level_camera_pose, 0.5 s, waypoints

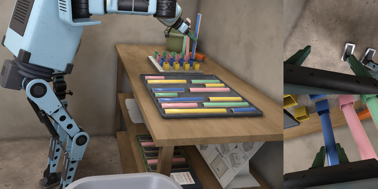R 316 285 1524, 80 58 16, -19 -1 98, 31. L -500 908 1693, 1 100 0, 61 0 -80, 110. Base. Camera 1287, 3 39 92, 100 -7 0
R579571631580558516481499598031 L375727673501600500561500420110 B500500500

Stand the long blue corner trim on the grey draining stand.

R579582631580558516481499598001
